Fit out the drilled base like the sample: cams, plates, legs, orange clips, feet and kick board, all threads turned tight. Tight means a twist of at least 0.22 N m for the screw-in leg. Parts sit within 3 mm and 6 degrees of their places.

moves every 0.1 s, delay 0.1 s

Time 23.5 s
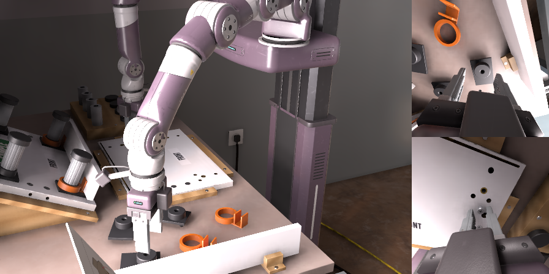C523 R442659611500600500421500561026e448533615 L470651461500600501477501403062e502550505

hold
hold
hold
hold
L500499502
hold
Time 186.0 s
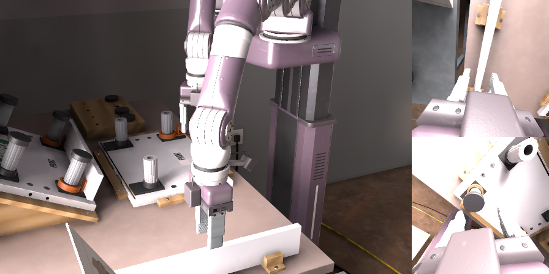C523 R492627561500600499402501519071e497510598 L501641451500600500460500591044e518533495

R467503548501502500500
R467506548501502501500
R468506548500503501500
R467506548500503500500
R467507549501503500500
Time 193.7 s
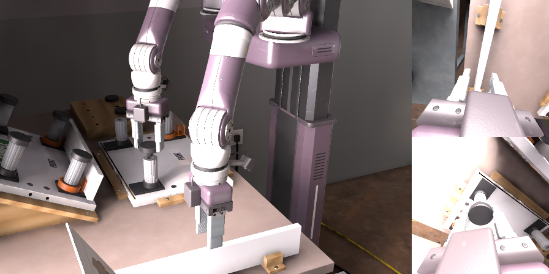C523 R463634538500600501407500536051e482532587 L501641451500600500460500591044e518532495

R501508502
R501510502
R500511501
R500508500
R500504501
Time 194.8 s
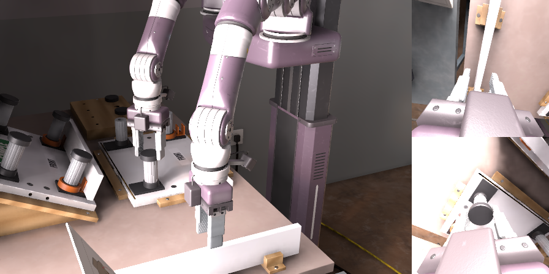C523 R463639538500600500407500536051e482536587 L501641451500600500460500591044e518533495

hold
R501499501500500500500
R501496502
R500487504500501500500
R498478509500503500504
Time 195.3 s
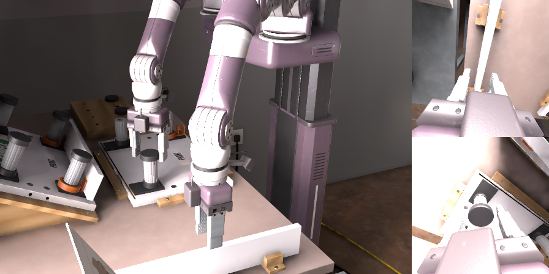C523 R463639538500600500407500536067e482535587 L501641451500600500459500591044e518532495

R493476524500504500500
R488482542500505500500
R484490553500505500500
R483498557500505500500
R483503557501505500500
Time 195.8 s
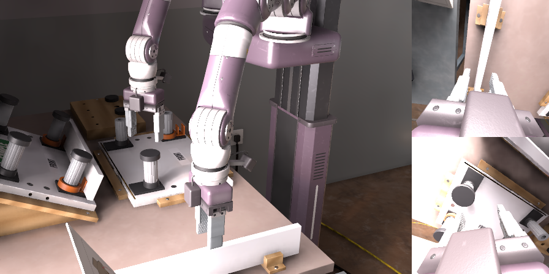C523 R458631555500600499410500543071e477519597 L501641451500600500460500591044e518532495

R483504557501505500500
R483503557501505500500
R484503558501505500500
R483503558501504500500e483495529
R483504557500504500500e484496530
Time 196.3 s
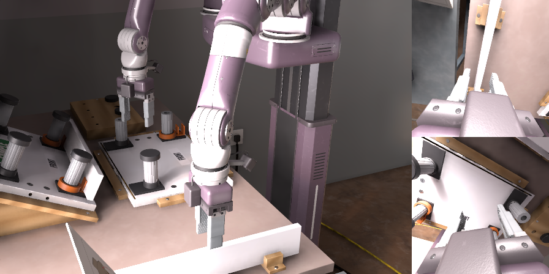C523 R448633584500600500414500551071e469514611 L501641451500600500459500591044e518533495

R483504558500505500500e483498531
R483503557501505500500
R483503557501505500500
R483504557501505500500
R482504557501504501500
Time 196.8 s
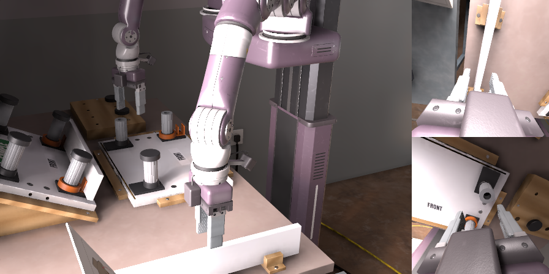C523 R439635613501600499419501558071e460513629 L501641451500600500459500591044e518533495

R483504558501504501500
R482503557501505500500
R482503557501505500500
R482504557501505500500
R483506556501505500500
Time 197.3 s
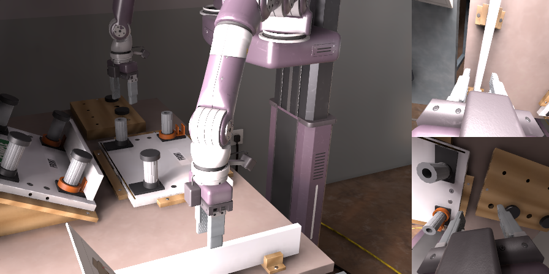C523 R430637642500600499424501565071e452514649 L501641451500600500459500591044e518533495

R484513551501505501500
R487520543501505501500
R493522527
R497519512501502500500
R499511504
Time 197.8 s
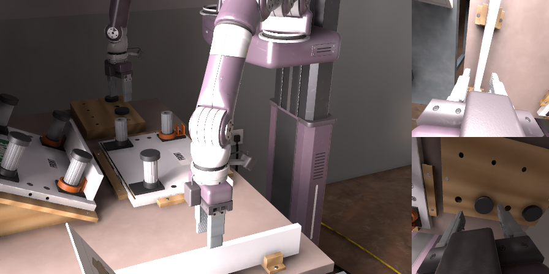C523 R423645662500600500429501570071e448524661 L501641451500600500459500591044e518533495

hold
R501500501
hold
hold
hold
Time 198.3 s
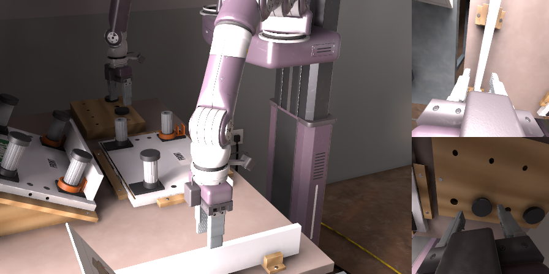C523 R423647662500600500429500571071e447525661 L501641451500600500460500591044e518533495

R501505502
R501511504
R501517505
R501519504
R501515503
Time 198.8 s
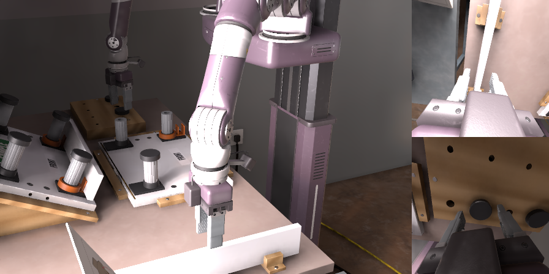C523 R423654664501600500429500571071e446531662 L501641451500600500459500591044e518533495

R501509501
R501504501
hold
hold
R500499500500500500460
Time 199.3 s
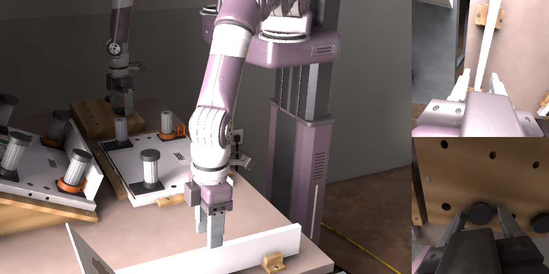C523 R424656664500600500429500571071e446533662 L501641451500600500459500591044e518533495

R500499500500500500460
R500500501500500500460
R501500501500500501490
R501500501500500501490
R501500501500500500490
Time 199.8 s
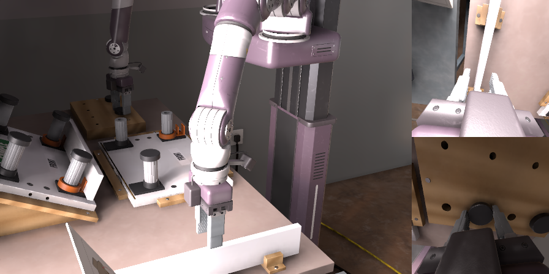C523 R423656664500600501429499571051e446533662 L501641451500600500460500591044e518533495

hold
hold
hold
hold
R500490501
R501479500
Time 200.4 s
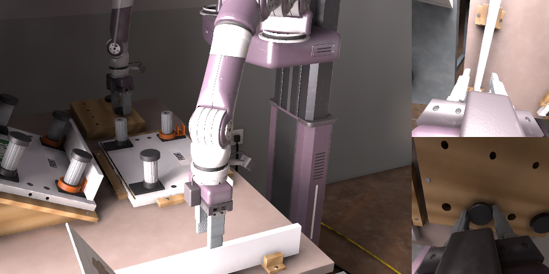C523 R423655664500600501429500571051e446532662 L501641451500600500459500591044e518533495

R502466493499502500500
R504460484499504500500 L501499501
R506465470500504500500e513470478
R508476458500504499500
R509484451500504499500
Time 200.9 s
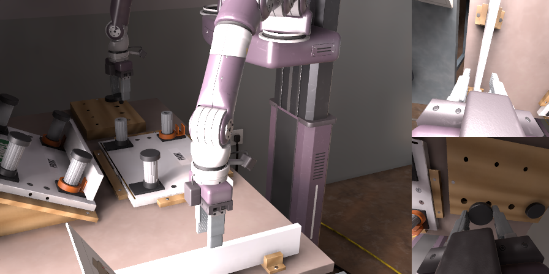C523 R426639652499600501433499575051e451517653 L501641451500600500459500591044e518533495

R510487449499504499500
R510488449499504500500
R510487450499504500500
R510487450499504500500
R509488449499503499500
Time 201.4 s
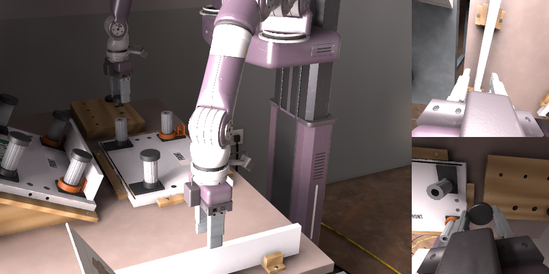C523 R430632626499600501439499579051e457511636 L501641451500600500460500591044e518533495

R509489452499503499500
R508490456499503500500
R506492467499503500500
R505494480
R503497491
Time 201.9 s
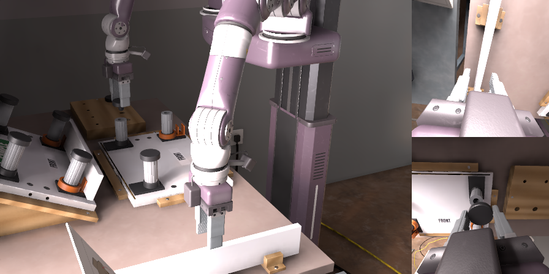C523 R434628606500600501443499582051e461509624 L501641451500600500460500591044e518533495

R501499498
hold
hold
R499506500
R498513499
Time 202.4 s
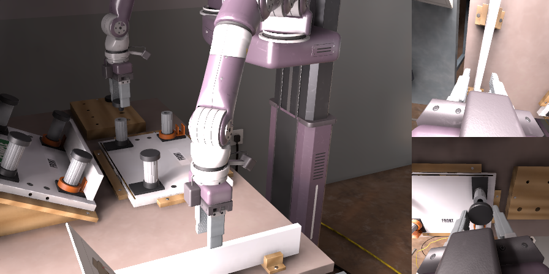C523 R434629605500600500443500582051e461510624 L501641451500600500459500591044e518533495

R498515499
R498513500
R499510501
R500507501
R501508501
